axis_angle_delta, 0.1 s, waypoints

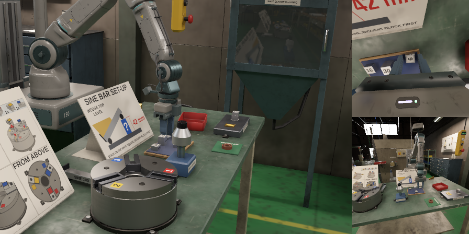R 534 -10 26, 0 0 -100, 14 99 0, 37. Base. Camera 1013 -1319 519, -31 90 -29, 94 33 4

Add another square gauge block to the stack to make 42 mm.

position: 0.0 0.0 0.1; rotation: 0.06 0.11 -0.99 0.5; gripper: 0.0
base: 0.1 0.0 0.0
